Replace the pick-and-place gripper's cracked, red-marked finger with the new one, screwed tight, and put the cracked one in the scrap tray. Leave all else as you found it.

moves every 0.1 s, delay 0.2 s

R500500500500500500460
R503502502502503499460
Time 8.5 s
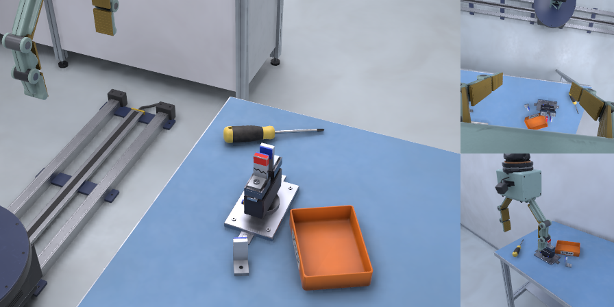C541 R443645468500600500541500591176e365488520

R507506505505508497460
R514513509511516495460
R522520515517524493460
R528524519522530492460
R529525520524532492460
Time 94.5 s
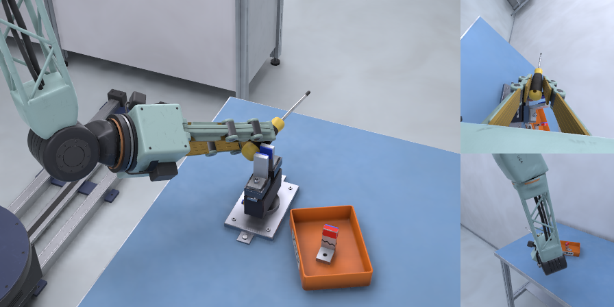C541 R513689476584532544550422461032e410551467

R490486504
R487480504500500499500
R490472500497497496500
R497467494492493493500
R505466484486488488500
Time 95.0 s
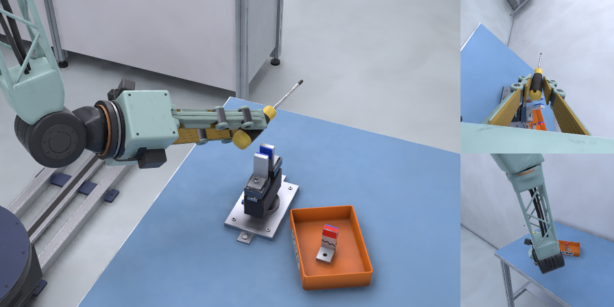C541 R508681477585531543548421462032e407546468

R511467474481485482500
R517470467476480477500
R520472466472477473500
R521470468470476471500
R519467474469476470500
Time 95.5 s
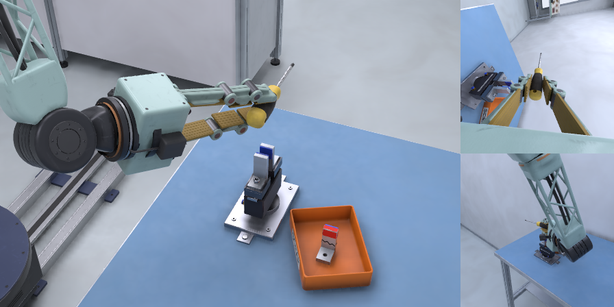C541 R513664465578526558527404506032e401543465

R516466481469476471500
R513467487469475472500
R509469493470473473500
R505471498470471474500
R501477502471468476500
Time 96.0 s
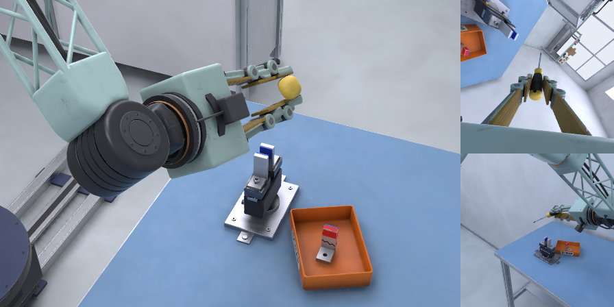C541 R521647453556533576462428558032e404553459

R497481504472466478500
R494488504474463480500
R490493504474461483500
R488500503476459486500
R487505502479459490500
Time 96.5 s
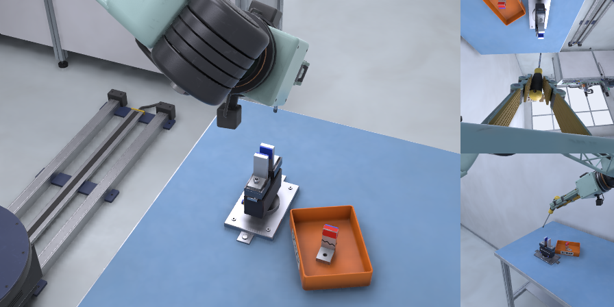C541 R519636453523560577408487537032e413558464

R490513499484463495500
R493520499488469498500
R497526501493479501500
R500527503497487502500
R501522502499493502500
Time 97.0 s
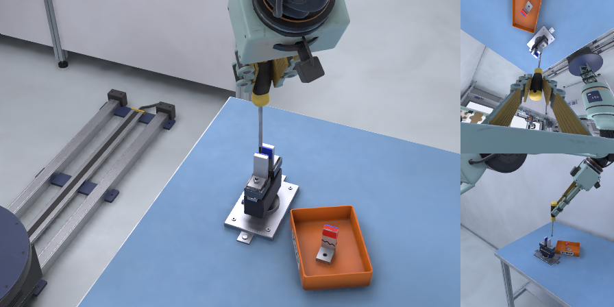C541 R514642453488582557404504474032e426568473

R501515502500496501500
R501506502
hold
hold
hold
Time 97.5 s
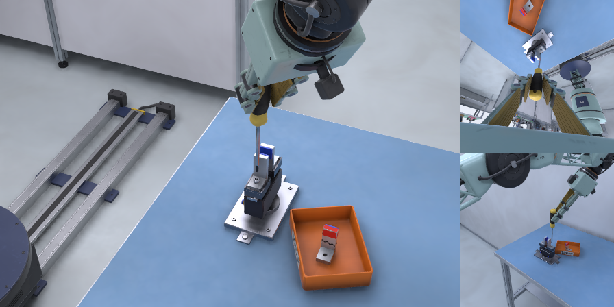C541 R514650453481582554407502464032e432579474

hold
R500504499
R500509499
R500511500
R500509500
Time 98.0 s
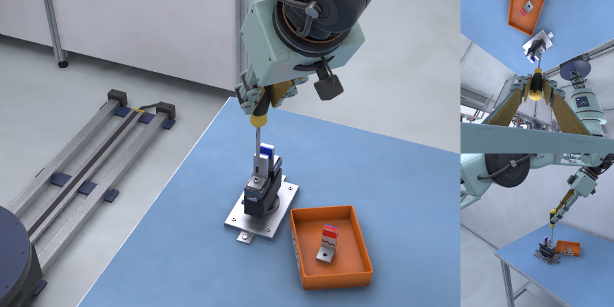C541 R514651453481582553407502465032e432578474

R500506500
R500504500
hold
hold
hold
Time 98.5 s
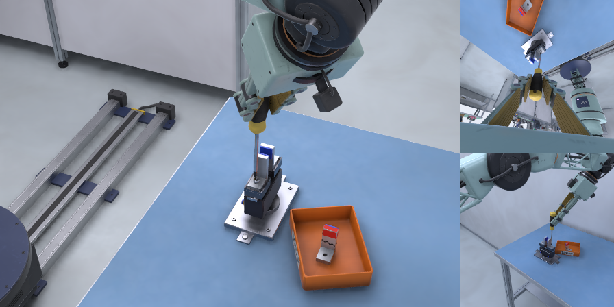C541 R514655453481582554407501464032e433580474

hold
R501500501495500498500
R501499501491500497500
R501499501486500495500
R501499500484500493500
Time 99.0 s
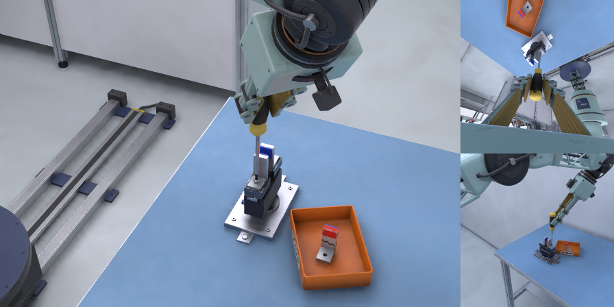C541 R514655454481584551407501465032e432577475

R500499501482500492500
R500498501480500491500
R500498502480500491500
R500498502480499492500
R500499502482499493500
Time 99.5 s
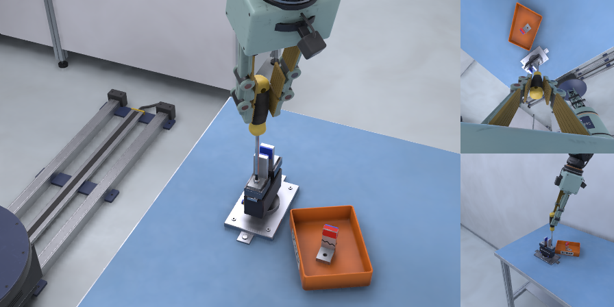C541 R513654455491597525406500465032e423547490

R501499502485500494500
R500500500490511496500
R500501500496527498500
R499501498499537499500
R499502498499540499500
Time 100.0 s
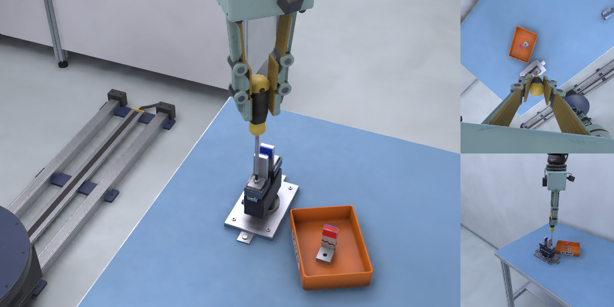C541 R513654456499600501403500476031e415528504

R499502499499540499500
R499502500499540499500
R499502499499540500500
R499502500499540500500
R498502500499540500500
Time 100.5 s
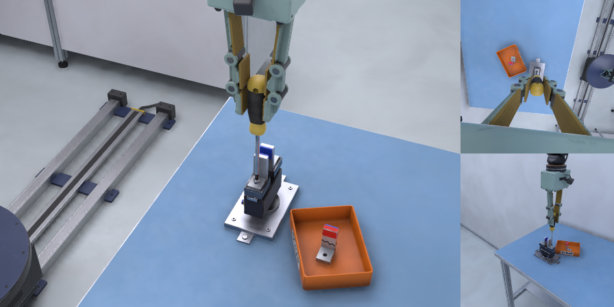C541 R512654455500600501413499549031e414526505

R498502500499540500500
R499502501499540500500
R499502501499540501500
R500502501499540501500
R499502501499540500500
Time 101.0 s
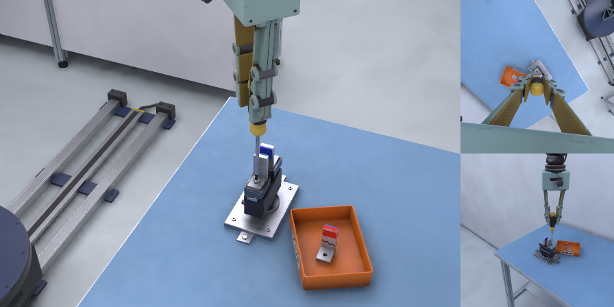C541 R511654456501600501470499596031e413525505

R499502501500540500500
R500502501500540501500
R500502501500540501500
R500502501500540501500
R500502501500539501500
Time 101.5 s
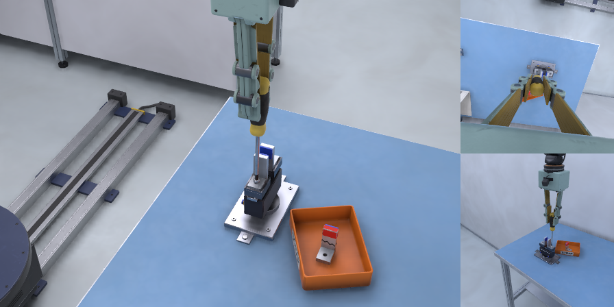C541 R511654457501600501545499590031e413524506

R501502501501540501500
R501502501500540501500
R501502501500540501500
R502502501501540501500
R502502501501540501500
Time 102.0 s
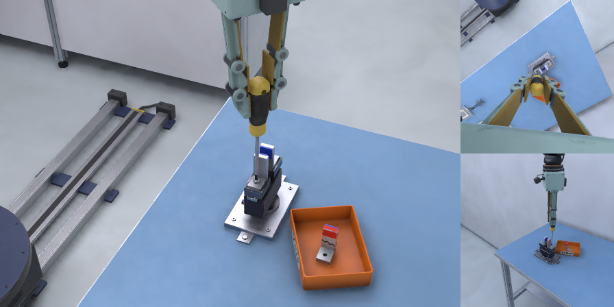C541 R512654458501600500594499534031e413524507

R501502501501540500500
R501502501501540500500
R502502500501540500500
R502502500501540500500
R502502499501539500500
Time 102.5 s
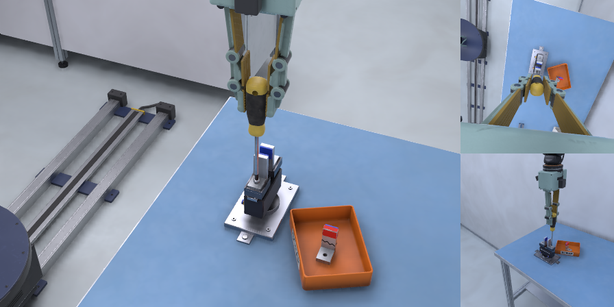C541 R513654458501600499592499460031e414525507

R502502499501539500500
R502502499501540499500
R502502499501541499500
R501502499501540499500
R501502499501540499500
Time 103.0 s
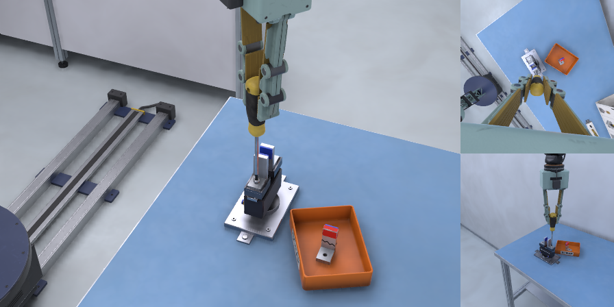C541 R514654457500600500539500408031e415527506

R501502499500540499500
R501502499500531499500
R501502499501515499500
hold
hold
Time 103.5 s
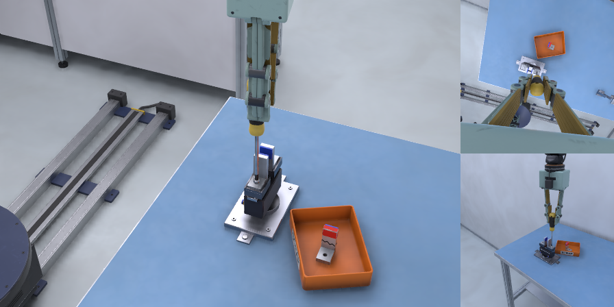C541 R514654457499600500475499403031e416527506

hold
R501498500
R500494500500497499500
R500494500500483499500
R500496501500467500500
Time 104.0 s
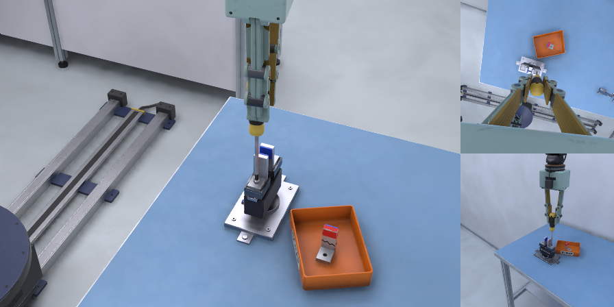C541 R514654456500600500475500403031e415527506

R500500501500460500500
R500500502500460500500
R500499502500460500500
R500500501500460501500
R499500501500460501500
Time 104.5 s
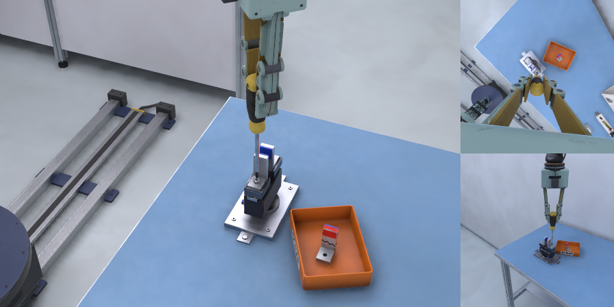C541 R514652457501600500538499408031e414526506

R499500501500460500500
R499500502500460500500
R499500501500460500500
R498500501500460500500
R498500501500460500500
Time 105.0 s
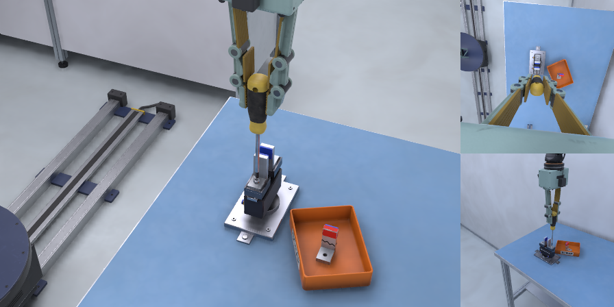C541 R514653458500600500592500461031e414526506

R498500500500461500500
R499500500499461500500
R498499500500461500500
R498499500500461500500
R499500499500461500500
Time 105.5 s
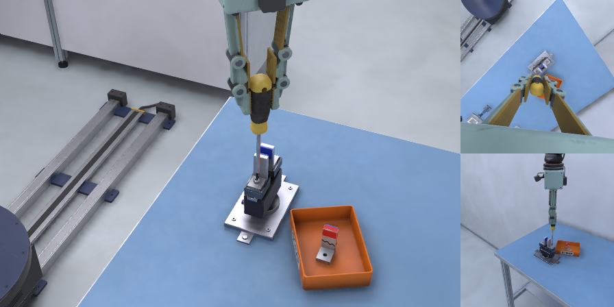C541 R513653458501600500594500535031e414525507

R499500499499461500500
R499500499499461500500
R499499499500461500500
R499499498500461500500
R499500498500461500500
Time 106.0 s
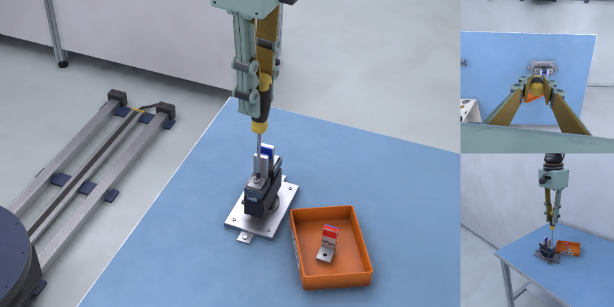C541 R512653458501600500544500590031e413524507

R499500499499461500500
R500500498499461500500
R500499499499461500500
R500500498500461500500
R501500499500462500500
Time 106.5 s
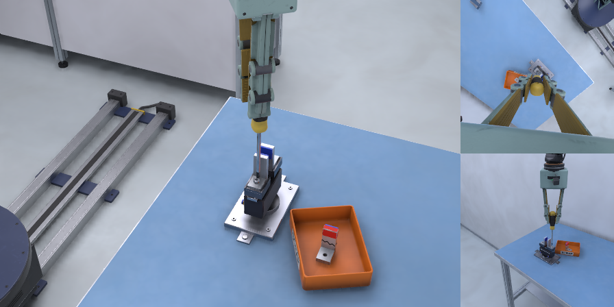C541 R512653457501600500470501595031e413524506

R501500498500461500500
R501500499500461500500
R501500499500461500500
R501500499499460500500
R501501499499464500500
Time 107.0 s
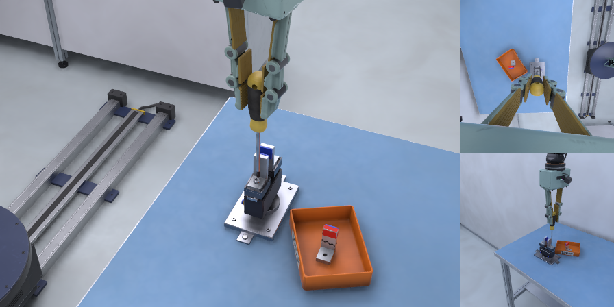C541 R512653456501600500413500550031e413525505

R501504500500479500500
R500508500500497500500
R499506500500518500500
R499503501500534499500
R499503501500540500500
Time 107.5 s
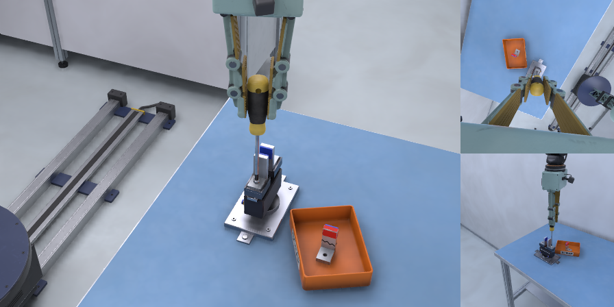C541 R512654456500600500401500515031e414526505

R500503501500541500500
R500503501500540500500
R499503501500540499500
R499503501500540499500
R500503501501540499500
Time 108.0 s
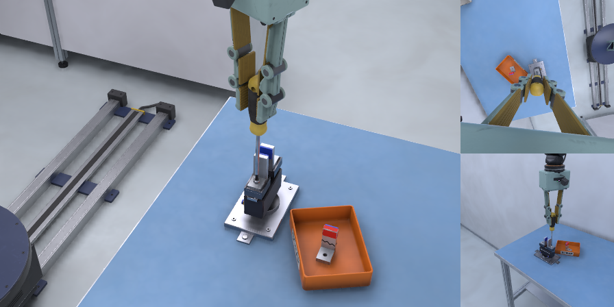C541 R512654456500600500437500578031e414526506

R501503501501540500500
R501503501500540500500
R501503502500540500500
R501503502500540499500
R501503501501540499500
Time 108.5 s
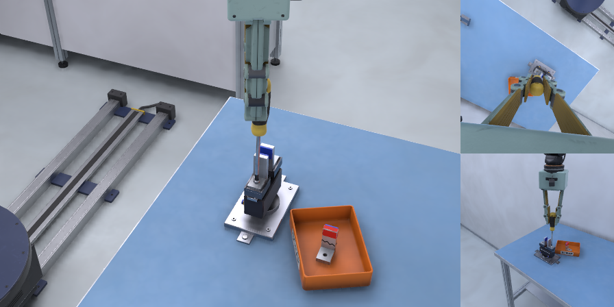C541 R512654457500600500508500600031e414525506

R501503501501540499500
R502503501501540499500
R502503501500540499500
R502503501500540500500
R502503501500540499500
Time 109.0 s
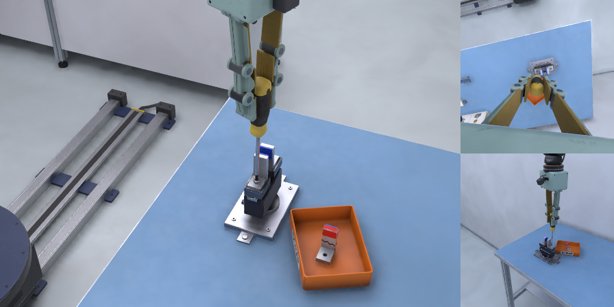C541 R512654458500600500574500567031e414525506

R502503500500539499500
R502503500501540499500
R503503499501540499500
R502503500500540499500
R502503500500541499500
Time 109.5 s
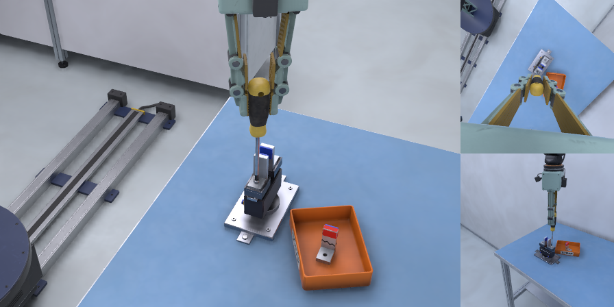C541 R513654458499600500600501498031e415526506

R502503499500541499500
R502503499500541499500
R502503499500542499500
R502503499500542499500
R501503498500541499500
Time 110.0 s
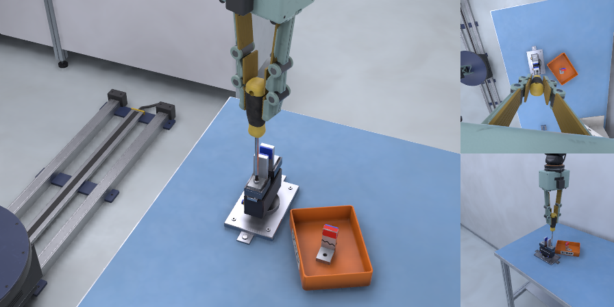C541 R514654457499600500570501429031e415527506

R501503498499541499500
R501503498499542499500
R501503498499542499500
R500503498500536499500
R500503499499520499500
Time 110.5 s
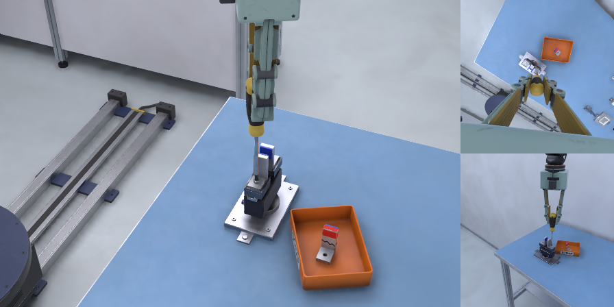C541 R514654457499600500499500400031e416527505

R501503499499506499500
hold
hold
R500498500
R500495500499498499500
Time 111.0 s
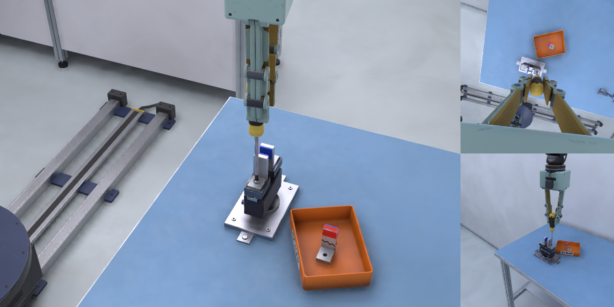C541 R514654456500600501474501403031e415527505

R500494501499484500500
R500496502500467500500
R500500502500460500500
R500500501500461500500
R500500501500461500500
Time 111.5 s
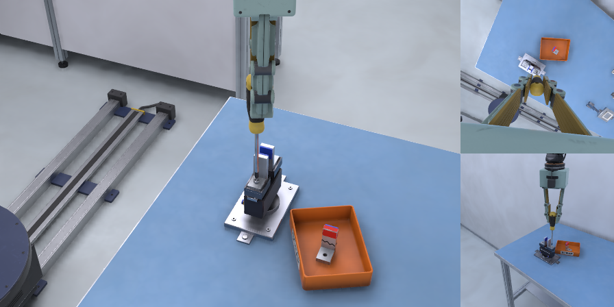C541 R514653457501600500508500400031e414526506

R499500501500461500500
R499500501500460500500
R499499501500460500500
R499500501500460501500
R498500501499460500500
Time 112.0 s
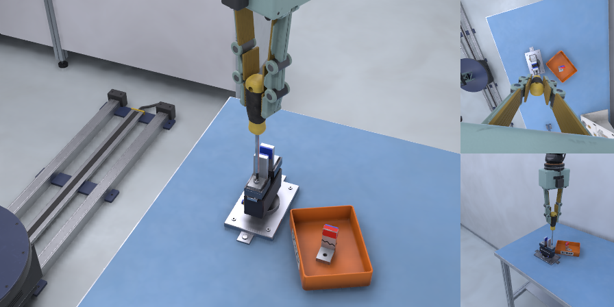C541 R514653457501600500575499433031e414526506

R499500500499460500500
R498499500500460500500
R499500500500461500500
R499500500500461500500
R499499500500461500500
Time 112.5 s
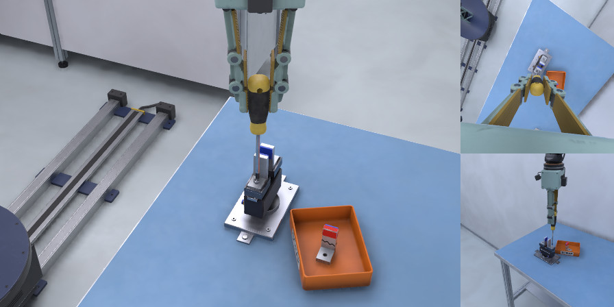C541 R513653457501600500600499504031e414525506

R499500499500461500500
R499500499499461500500
R499500499499461500500
R499499499499461500500
R499499499500461500500
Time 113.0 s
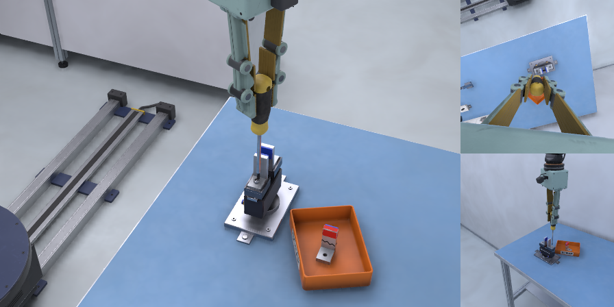C541 R512653457501600500570499572031e413525506

R499500499500461500500
R500500498500461500500
R500500498499462500500
R500500499499461500500
R500500499499461500500
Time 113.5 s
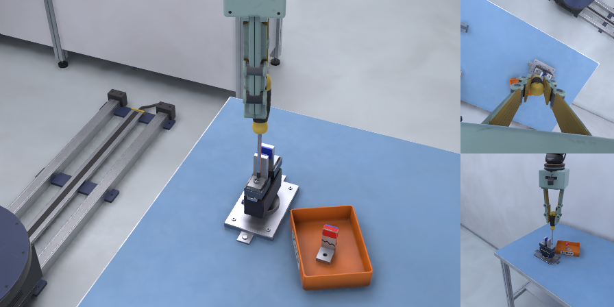C541 R512653456501600500502500600031e413525506

R501500499500461500500
R501499499500461500500
R501500499500461500500
R500500499500461500500
R501500499499461500500
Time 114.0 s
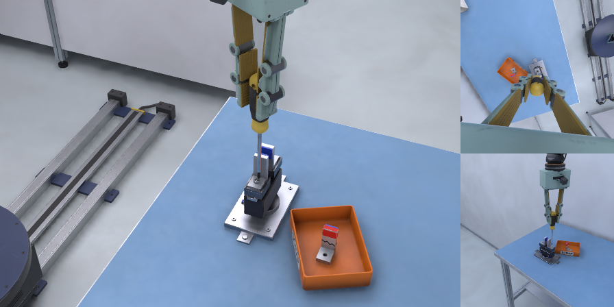C541 R512653456501600500433500574031e413525506

R501500499499460500500
R501500500500463500500
R501505500500477500500
R500508500500495500500
R499506500500516500500
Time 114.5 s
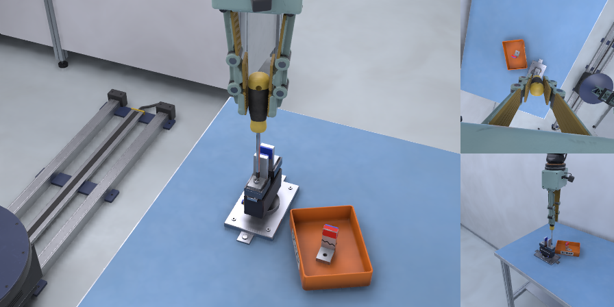C541 R513653456500600500401500512031e414526505

R499504500500533499500
R499503500500540499500
R500503501500541500500
R500503501500540500500
R500503501500540499500
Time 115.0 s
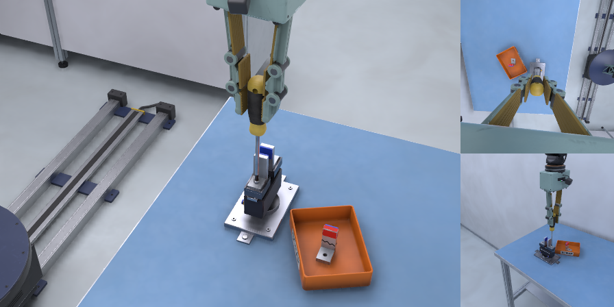C541 R512654456500600500416500555031e414526505

R499503501500540499500
R500503501501540499500
R500503501501540499500
R500503501500540499500
R501503501500540500500
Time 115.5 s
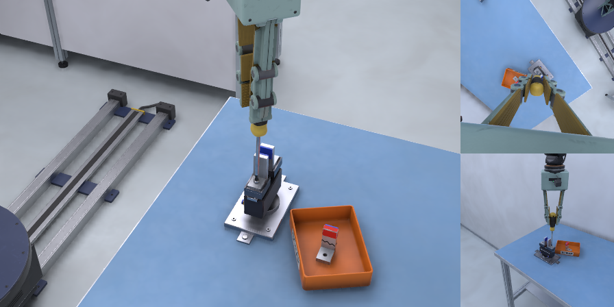C541 R512654456500600500477500597031e414525506

R501503501501540500500
R501503501501540499500
R501503501500540499500
R502503501500540500500
R502503501500540500500
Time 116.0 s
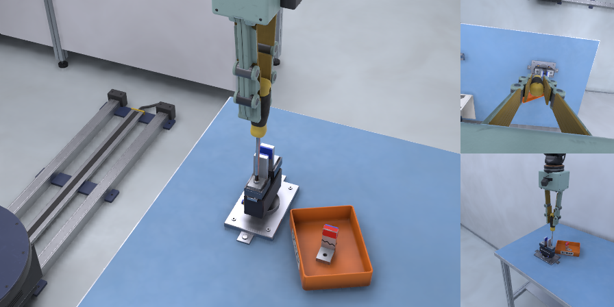C541 R512655457501600500550500587031e414525506

R501503501501540499500
R501503501500539499500
R502503500500539499500
R502503500500540499500
R502503500500540499500
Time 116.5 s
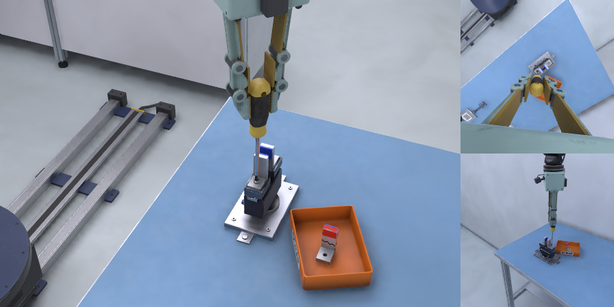C541 R512655458500600500595500530031e414526506

R502503500500540499500
R503503500500541499500
R502503499500542499500
R502503499500541498500
R502503499500541498500
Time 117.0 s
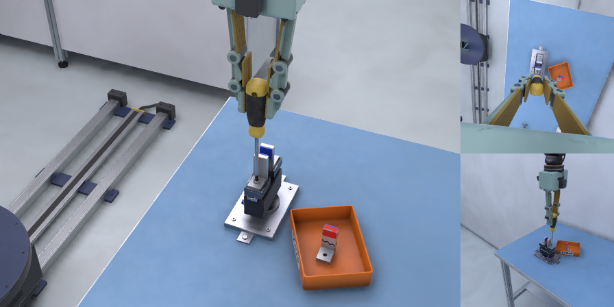C541 R513655458499600500589501455031e415527506

R502503499499541499500
R502503498500541499500
R501503498499540499500
R500503498499540499500
R501503498499541499500
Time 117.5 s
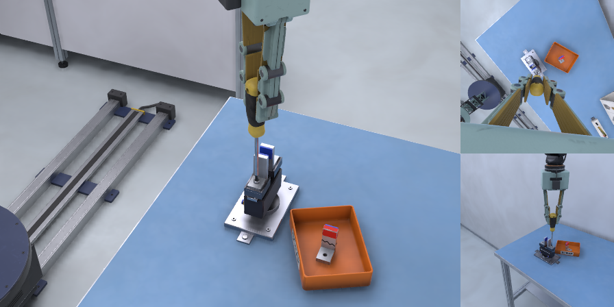C541 R514655457500600501532501405031e415527505

R500503498500538499500
R500503499500524500500
R500503500499509500500
hold
hold
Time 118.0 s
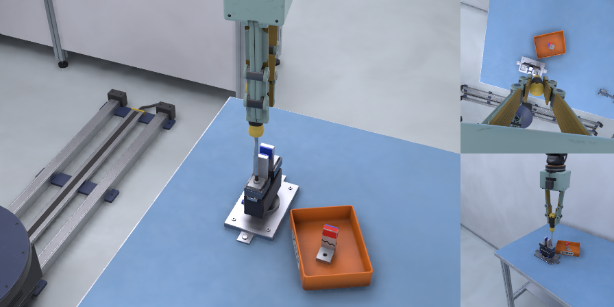C541 R514655456500600501474501403031e415527505

R500498499
R500495500500497500500
R500494501500483500500
R501497501499467500500
R501499501499461500500
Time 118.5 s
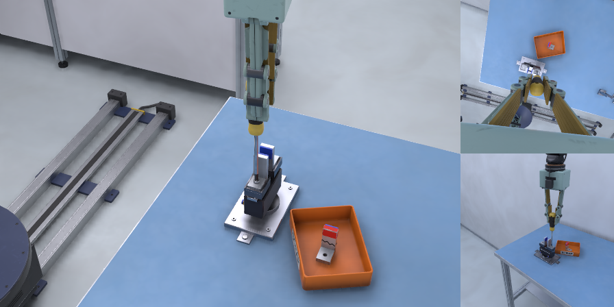C541 R514653456500600500479500402031e415527505

R500500502500461500500
R499499502500461500500
R499500501500460500500
R499500501500460500500
R499500501500460500500
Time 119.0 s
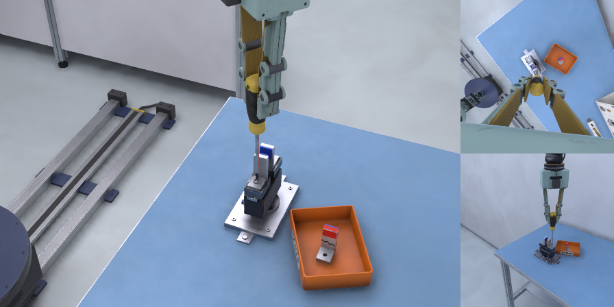C541 R514653457501600500551499414031e414526506

R498500501500460500500
R498499501500460500500
R499500500500460500500
R499500500500460501500
R498500500499461501500
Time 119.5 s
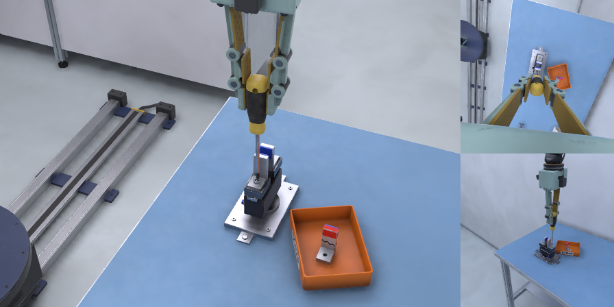C541 R513653458501600500597499474031e414525506

R498500500499461500500
R499499499500461500500
R499500499500461500500
R499500499500461500500
R499499499500461500500
